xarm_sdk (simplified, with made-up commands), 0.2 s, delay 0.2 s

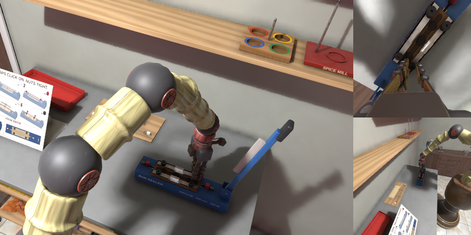R 624 -159 99, -1 0 -100, 72 70 0, 19. Base. Camera -121 -322 1081, 69 25 -68, 42 -90 9
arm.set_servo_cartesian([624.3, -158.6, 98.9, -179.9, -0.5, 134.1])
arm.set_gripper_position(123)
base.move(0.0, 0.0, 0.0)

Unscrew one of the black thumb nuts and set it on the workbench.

arm.set_servo_cartesian([626.0, -161.3, 106.3, -180.0, 0.1, 134.8])
arm.set_gripper_position(60)
base.move(0.2, -0.1, 0.0)
